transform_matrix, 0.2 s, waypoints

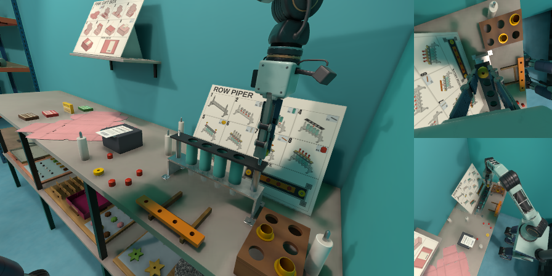R 494 -364 993, 0 0 -100, -100 2 0, 28. Base. Camera 89 -453 1165, 79 48 -39, 54 -83 8
matrix: -0.017 -1.000 0.005 0.494 -1.000 0.017 -0.001 -0.364 0.001 -0.005 -1.000 0.993; gripper: 0.028
base: 0.000 0.000 0.000

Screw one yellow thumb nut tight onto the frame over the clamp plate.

matrix: -0.024 -1.000 0.007 0.494 -1.000 0.024 0.000 -0.364 0.000 -0.007 -1.000 0.987; gripper: 0.018
base: 0.000 0.000 0.001
